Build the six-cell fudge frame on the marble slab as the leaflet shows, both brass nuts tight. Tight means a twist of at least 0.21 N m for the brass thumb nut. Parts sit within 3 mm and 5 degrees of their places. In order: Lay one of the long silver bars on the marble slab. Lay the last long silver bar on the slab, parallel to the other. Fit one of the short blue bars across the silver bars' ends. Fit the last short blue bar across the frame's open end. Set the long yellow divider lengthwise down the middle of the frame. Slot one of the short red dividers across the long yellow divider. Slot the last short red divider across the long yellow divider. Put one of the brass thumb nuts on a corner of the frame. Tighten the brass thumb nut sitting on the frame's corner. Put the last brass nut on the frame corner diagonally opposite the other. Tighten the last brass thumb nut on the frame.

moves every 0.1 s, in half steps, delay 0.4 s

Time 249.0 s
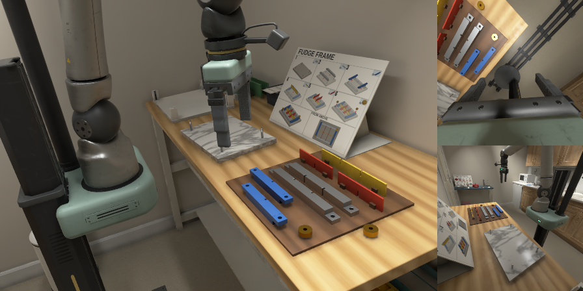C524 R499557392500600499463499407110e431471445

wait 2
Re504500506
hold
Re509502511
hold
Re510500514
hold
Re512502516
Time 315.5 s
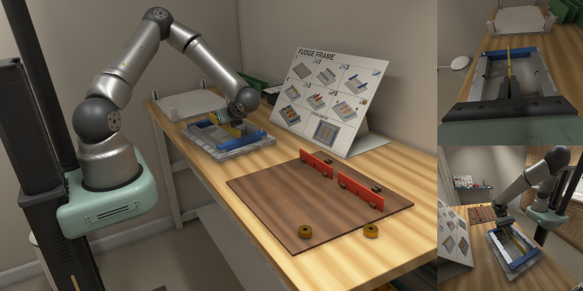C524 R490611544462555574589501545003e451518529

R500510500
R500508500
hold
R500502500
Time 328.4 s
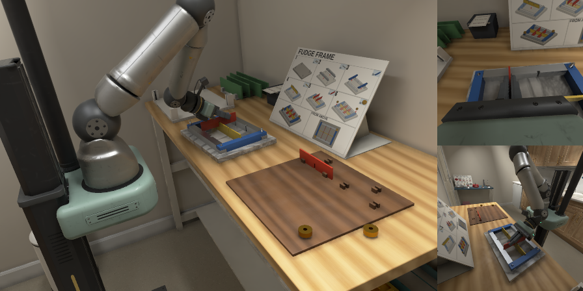C524 R496610555574555538546500411003e484507484

R501512498
R500510500
R500510500
R500508500
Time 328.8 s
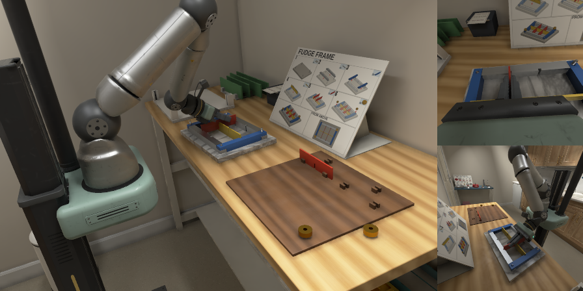C524 R496612555574555538546500411003e485509486

R500504500
hold
R500504500500500500500
hold
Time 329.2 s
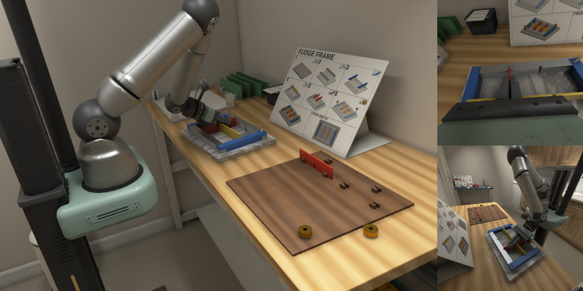C524 R496614555574555538546500411004e486512487

R500500500
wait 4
R500500500500500500517
hold
hold
hold
R500492500
R500476500
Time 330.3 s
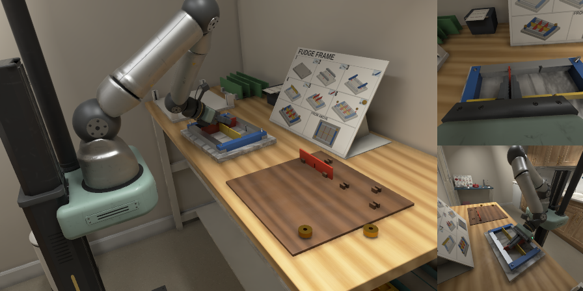C524 R496614555574555538546500411017e486512487

R507464492500504500500
R522464471500516500500
R536470453500524500506
R544478441500530500500
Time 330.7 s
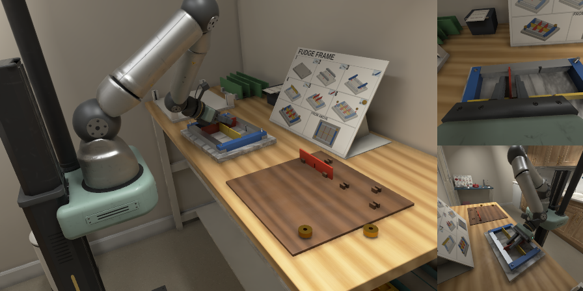C524 R496613555574555538546500411020e486511486

R546486435500534500500
R547490433500534500500
R549492434500534500500
R549494434499536502500
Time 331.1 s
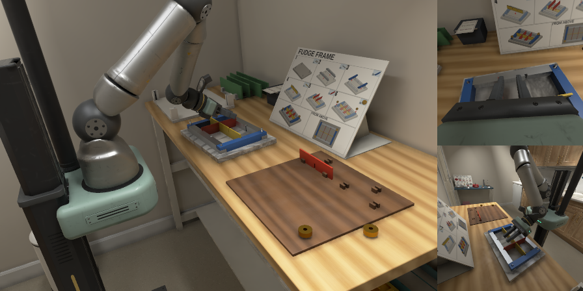C524 R502606547579555528533500406026e482504481

R547498433497536501500e507500477
R545498433498534499500e510502476
R545498433500534500500e507500477
R545496433500534500500e505500478
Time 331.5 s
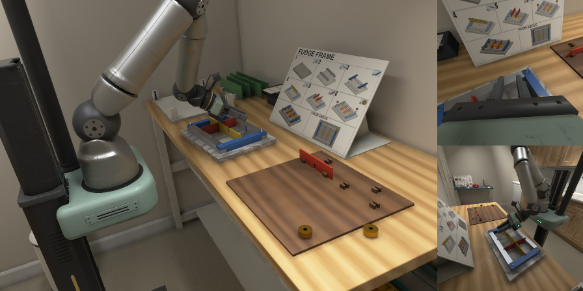C524 R512604532583555507508501400026e481501475

R545498433500534500500e507502479
R544498434500534500500e509504480
R544498434500536500500e509506480
R544498434500536500500e509508480
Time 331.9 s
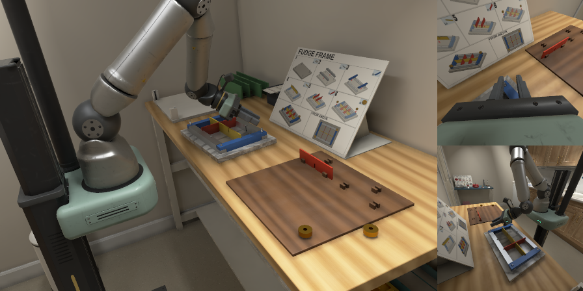C524 R522603517581556484481500402026e482500470

R542498436500534500500e509508478
R542498434500534500500e511508478
R542498434500534500500e512510481
R542498436500534500500e513512479
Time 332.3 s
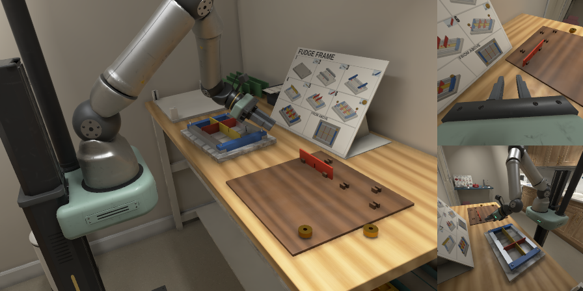C524 R531603502574556463455500411026e484501465

R540500435500534500500e515516480
R540502435500534500500e517518480
R542504436500534500500e518522483
R542508434500532500500e520526483
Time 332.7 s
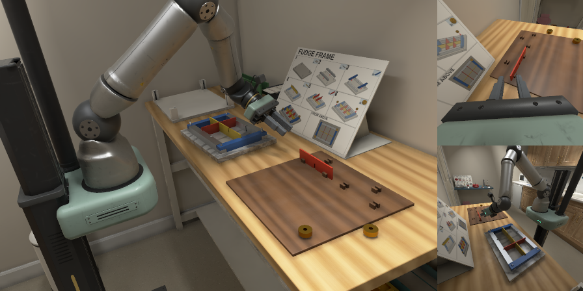C524 R541602485560556443431500428026e487504459

R539512437500530500500e520528483
R532516445500528500500e521530486
R526520458500520500500e520530490
R516524471500510500500
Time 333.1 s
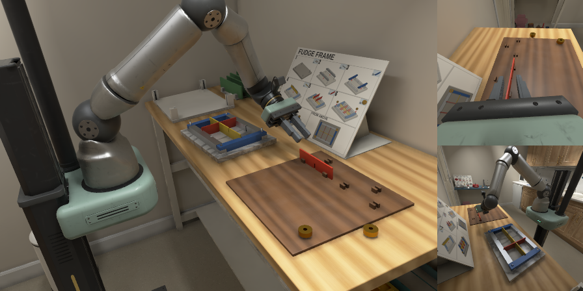C524 R549603472545557431416500446026e490507456

R507524483498504499500
R505518491
R503510497
hold
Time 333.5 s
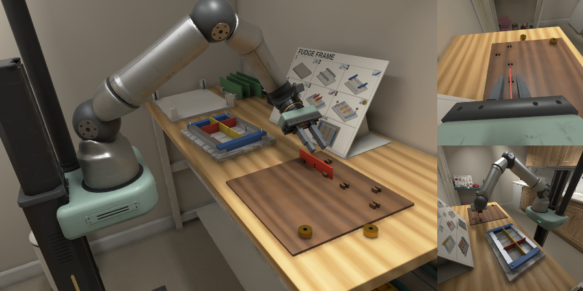C524 R556607461531557424408500462026e494514452

hold
R502514494
R504526489
R506528487
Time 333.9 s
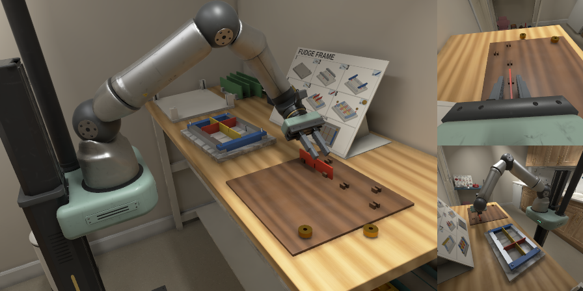C524 R556610459531556423407500463026e496517452

R506524489
R502518492502500501500
R503510497
hold
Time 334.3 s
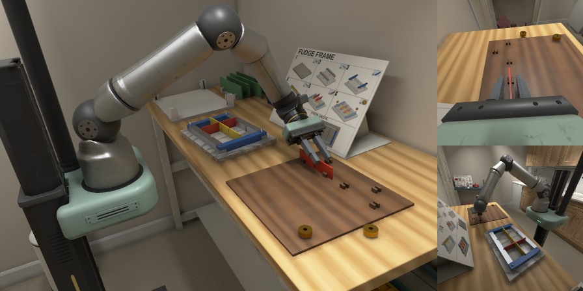C524 R557614457531556423407500463026e497518452

R500502500
R500500500501500498474
R500500500
R500500500500500500500
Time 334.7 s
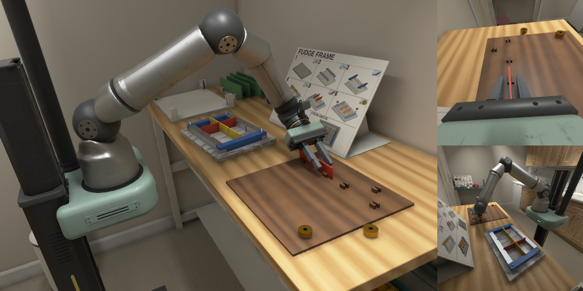C524 R558617456530557424407500463026e498521451

hold
R500498500
R500482500
R499462502
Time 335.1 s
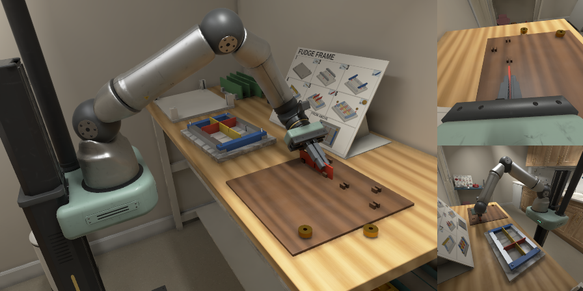C524 R558617456531557424407500463003e498521451

R492442510500494500500e477460493
R485434520500486500500e469450492
R475444538500476500500
R466464554500468500500
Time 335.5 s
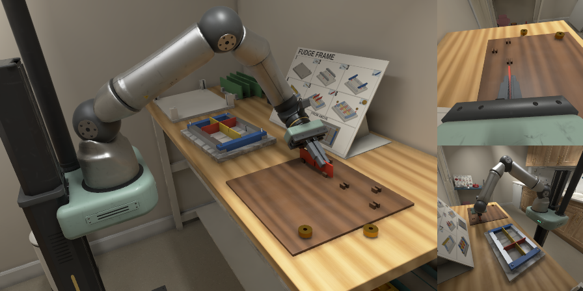C524 R558615456531557424407500463003e498519451

R463478562500464500500
R462484559500464500500
R461488561500464500500e476472509
R461492561500464500500e479478508
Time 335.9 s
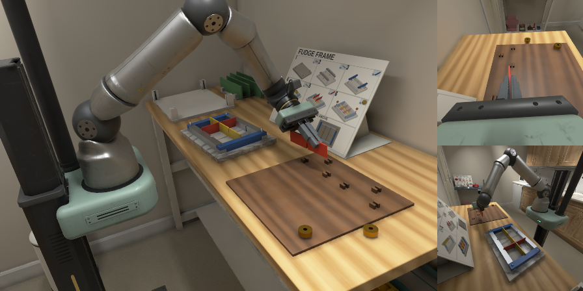C524 R554602462542557429414501450003e491509450

R461496561499462502500e480480510
R461498563499462502500e481482513
R460500565500464500500e483484513
R460500565500464500500e486486512
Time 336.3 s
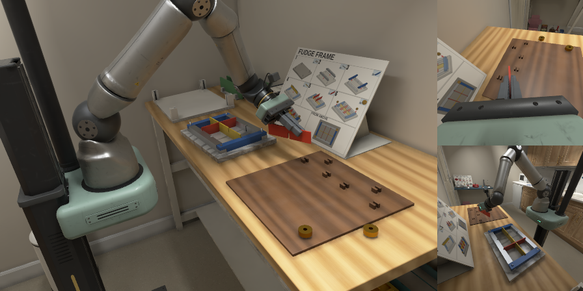C524 R545599476560557443431501428003e484501453

R459500562500462500500e486486510
R459500562500462500500e486488510
R456500564500464500500e488490511
R456500564500464500500e491492510
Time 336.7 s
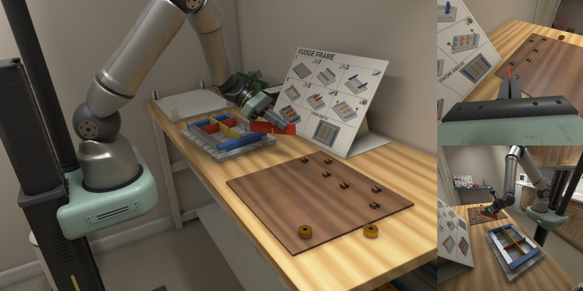C524 R537598491573557462454500411003e480497456

R456500564502462501500
R456502564502462501500
R456502566500464500500
R456502566500464500500
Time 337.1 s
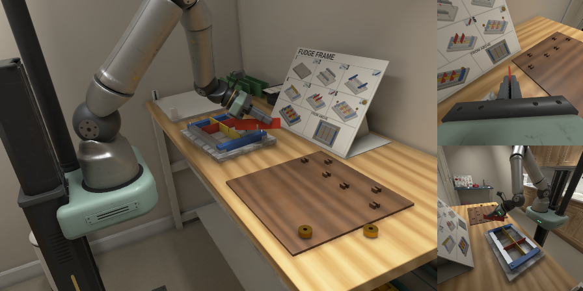C524 R528598505581556484481500402003e477494458

R454504563500462500500
R455506561500464500500
R459508556500468500500
R463508549500470500500e513512504
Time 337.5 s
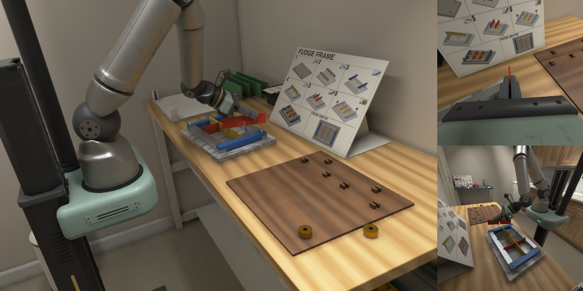C524 R517599522582556511513500401003e476493462

R471510537500476500500
R481512527499484502500
R488514517500492500500
R496514507502496501500
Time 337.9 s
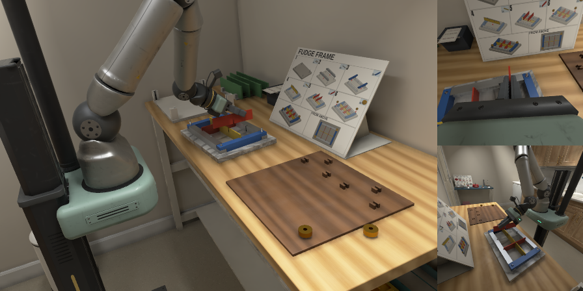C524 R509600533577556529536500407003e476494464

R499510502
R501506498
hold
hold
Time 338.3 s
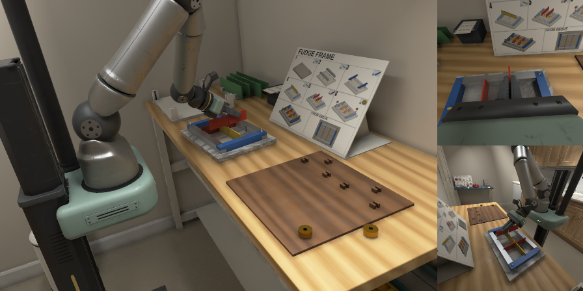C524 R505603539574557537545500411003e480497466

hold
hold
R498502499498500499500
R498506499
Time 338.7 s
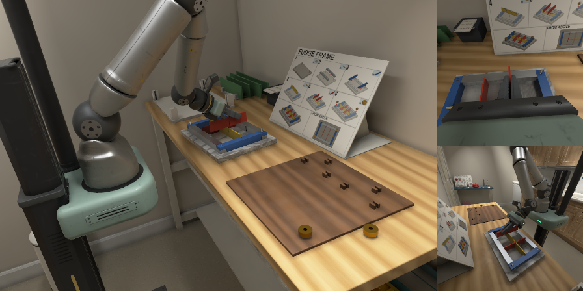C524 R505604539573557538546500411003e481498466

R498508499
R501510498
R501510498
R500512500
R500512500
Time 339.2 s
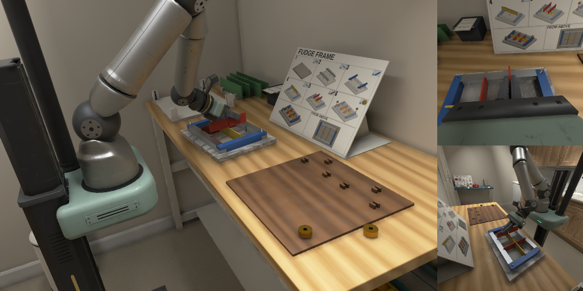C524 R505605539573557537546500411003e481499466

R500512500
R500510500
R500510500
R500512500
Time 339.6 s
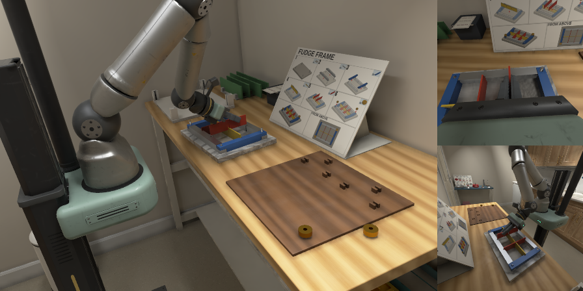C524 R505607538573557537546500411003e483501467

R500512500
R500510500
R500510500
R500512500
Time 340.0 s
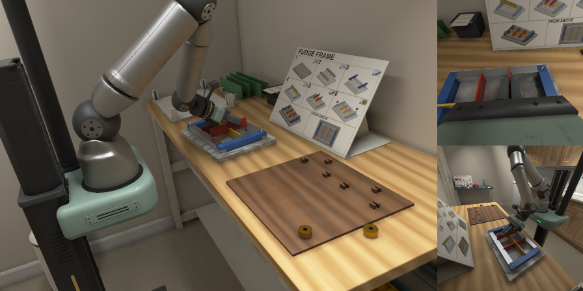C524 R505610538573557537546500411003e485503468

R500512500
R500510500
R500508500
R500506500
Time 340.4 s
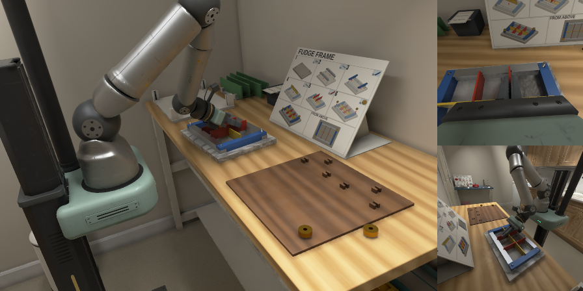C524 R505612538573557537546500411003e487506469

hold
hold
R500502500500500500517
hold
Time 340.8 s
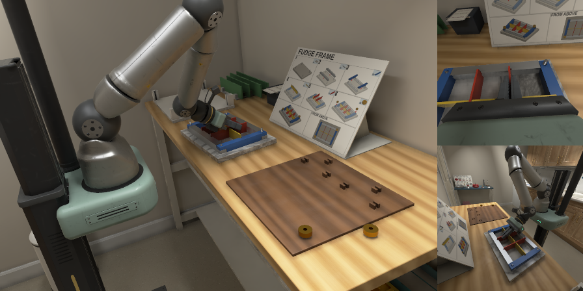C524 R505614538573557537546500411003e489508470

hold
hold
R500492500499498502500
R498474499498490506500
R502460488495482509500
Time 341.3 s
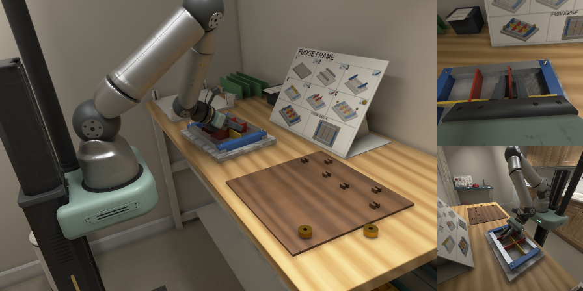C524 R505615538573557537546500411021e489508470

R511460459490470511500
R518472430486458517526
R520484412481448521500
R520492406476442522500
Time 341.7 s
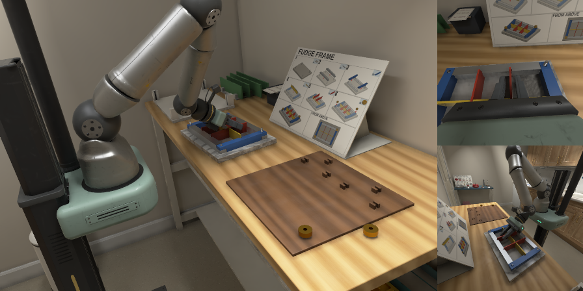C524 R505612538571558540549500413021e487505467

R521498404473438519500
R521500404470438515500
R519500407468438513500
R517502409468436508500
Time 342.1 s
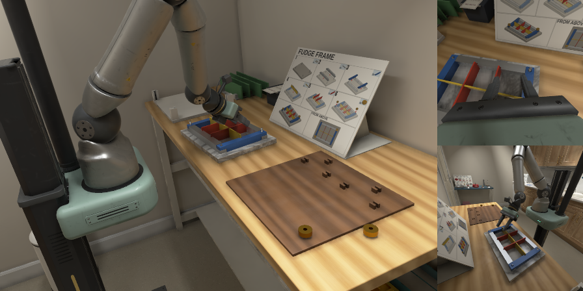C524 R508606525549570551572499431047e472490444

R517504409467436504500
R518502411466436502500
R520500412467436498500e508506494
R523500411471436493500
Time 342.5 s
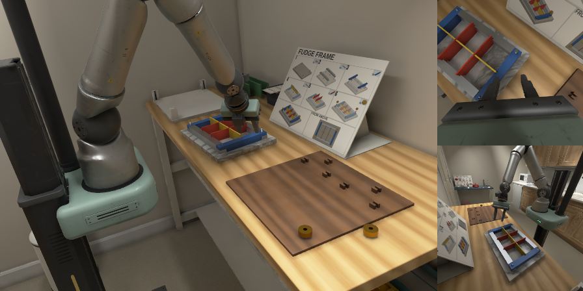C524 R511605504515586549596499472047e463487430

R523500411474436489500
R523500411476434488500
R525500409480434485500
R524498407484434484500e483502469
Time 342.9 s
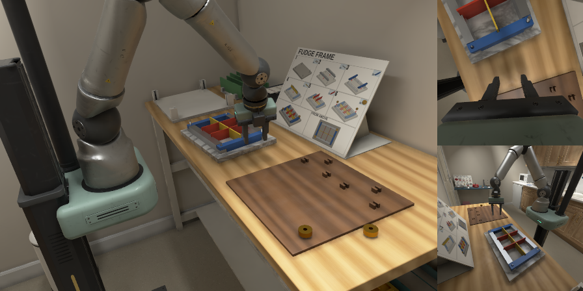C524 R515605484495596528598499521047e464488428

R522498406489432488500
R523498402494432492500
R524498399497432495500
R522498394498434499500e480530424
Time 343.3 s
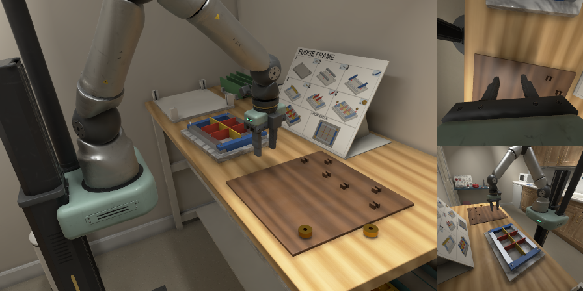C524 R520605460496600505571499571047e461488423

R522498387500438500500e480538420
R522502381500444500500e480538426
R520508378500458500500e484540434
R521516383500472500500e489542444
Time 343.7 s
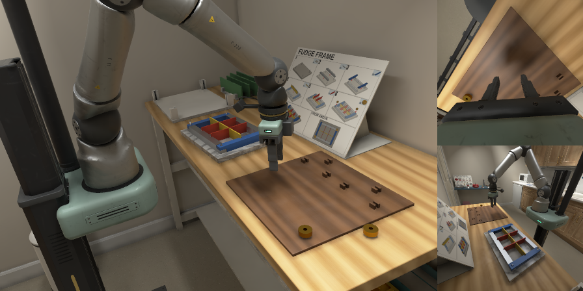C524 R524605441500600501532499595047e457490414

R516526400e496540454
R512536424e505536466
R507542458498500499500e511530480
R505540485
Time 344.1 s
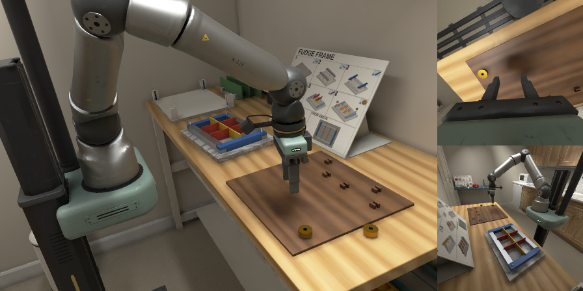C524 R528606411500600501489499599047e452502394

R501528498
R500514500
hold
hold
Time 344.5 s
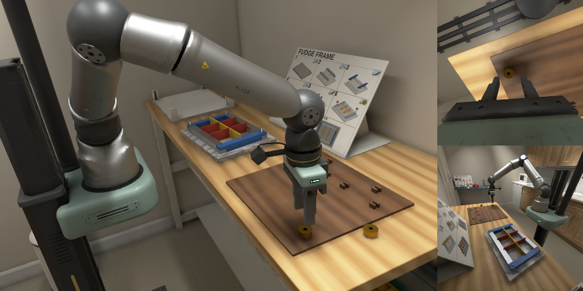C524 R530612397500600501485499599047e453508389

R500512500
R500524500
R500526500
R500520500
